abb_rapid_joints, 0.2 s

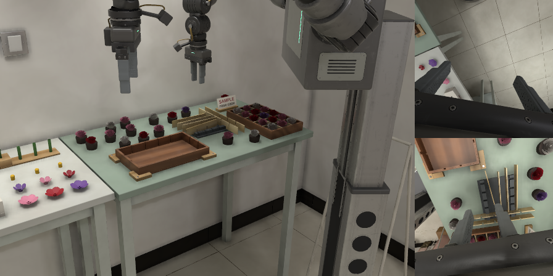R joints 106 64 -123 120 -70 -3 -74, 405 -424 241, 0 0 -100, 61 -79 0, 38. L joints 129 30 -129 93 -72 32 147, 555 304 453, 0 0 -100, 0 100 0, 110. Torso joints 936. Base. Camera 400 1273 738, -2 -91 -40, -100 2 1
T_ROB_R: MoveAbsJ [105.9,63.6,-123.1,120.1,-70.3,-3.0,-73.9], vmax, fine, tool0;
T_ROB_R: g_MoveTo 38.0;
T_ROB_L: MoveAbsJ [129.3,30.2,-128.6,93.1,-71.9,32.3,146.5], vmax, fine, tool0;
T_ROB_L: g_MoveTo 110.0;
Set_torso [936.0];
Set_base [0.0,0.0,0.0];

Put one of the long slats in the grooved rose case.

T_ROB_R: MoveAbsJ [102.2,69.5,-123.5,114.3,-68.1,-4.9,-64.2], vmax, fine, tool0;
